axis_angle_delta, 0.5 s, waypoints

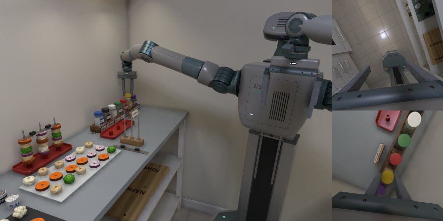R 47 -951 133, 0 0 -100, 53 -85 0, 43. L 349 94 329, 0 0 -100, 0 -100 0, 128. Base. Camera 1161 208 563, -76 -56 -32, -60 80 2

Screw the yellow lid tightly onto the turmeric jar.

right position: 0.0 0.0 -2.2; rotation: 0.00 -0.01 -1.00 26.7; gripper: 3.6
left position: 0.0 0.0 0.0
